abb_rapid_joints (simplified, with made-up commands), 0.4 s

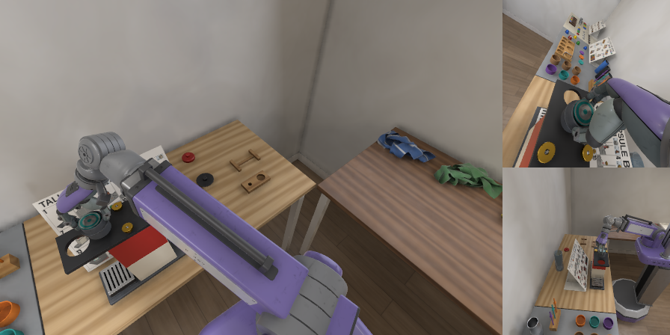R joints -24 106 8 29 -81 -50, 496 302 348, 0 0 -100, 26 97 0, 49, tips 15 15 122, 24 80 123, 6 79 123, -8 28 65, -17 31 57. Torso joints 717. Base. Camera 21 129 894, 55 -36 -75, -55 -84 0
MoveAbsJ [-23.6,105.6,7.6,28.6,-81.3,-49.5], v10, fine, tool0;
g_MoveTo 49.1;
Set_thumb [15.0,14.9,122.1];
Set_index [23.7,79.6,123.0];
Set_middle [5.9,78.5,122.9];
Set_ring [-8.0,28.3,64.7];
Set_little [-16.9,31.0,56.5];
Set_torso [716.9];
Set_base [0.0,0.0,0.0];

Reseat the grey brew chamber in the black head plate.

MoveAbsJ [-23.6,104.8,5.5,28.6,-80.6,-49.9], v30, fine, tool0;
g_MoveTo 34.0;
Set_thumb [15.7,42.0,115.1];
Set_index [22.6,67.5,122.1];
Set_middle [5.2,59.2,117.7];
Set_ring [-8.1,28.4,63.0];
Set_little [-16.4,30.6,57.9];
